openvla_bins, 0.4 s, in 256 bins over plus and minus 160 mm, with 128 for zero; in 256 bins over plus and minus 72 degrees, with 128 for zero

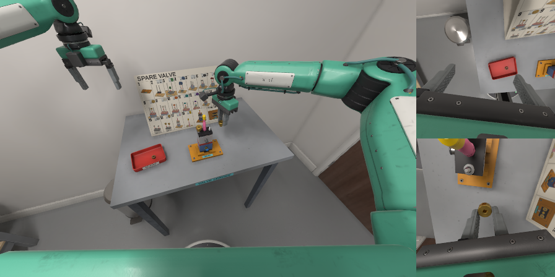R 65 -79 619, 0 69 73, -56 -60 57, 24. L -385 -191 499, 0 69 72, 100 -1 1, 110. Camera 530, 0 -69 -72

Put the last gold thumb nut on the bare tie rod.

104 121 90 128 108 108 40 128 128 128 128 128 128 255
